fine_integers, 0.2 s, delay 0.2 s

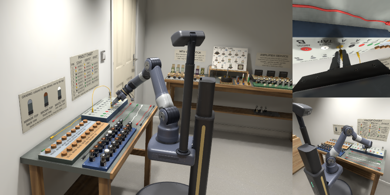R 548 -259 76, 63 36 -69, -48 88 1, 10. Base. Camera -168 1675 767, 21 -93 -29, -97 -23 3
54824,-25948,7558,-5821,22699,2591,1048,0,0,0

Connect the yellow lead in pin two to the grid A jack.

54699,-25933,6374,-5826,22732,2604,2,-4,0,0
